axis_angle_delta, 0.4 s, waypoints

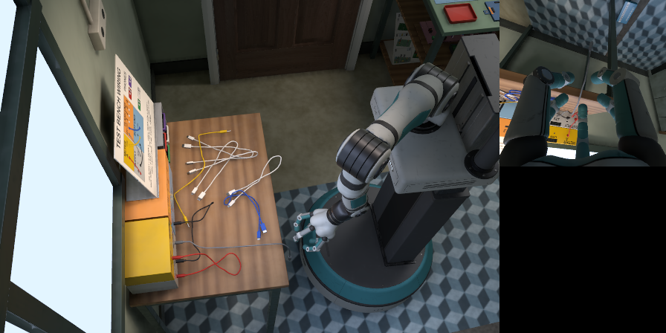R 385 184 798, 55 5 -83, 45 83 34, 53, tips 0 -35 147, 33 -10 147, 20 28 147, -20 28 147, -32 -11 147. Base. Camera 628 781 2360, -5 -49 -87, -99 11 0

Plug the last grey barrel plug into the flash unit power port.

position: 0.8 -0.7 -12.9; rotation: -0.65 -0.02 0.76 16.9; gripper: 5.9; thumb: 0.0 -0.3 0.0; index: 0.3 -0.2 0.0; middle: 0.1 0.2 0.0; ring: -0.2 0.3 0.0; little: -0.2 -0.1 0.0
base: 0.0 0.0 0.0
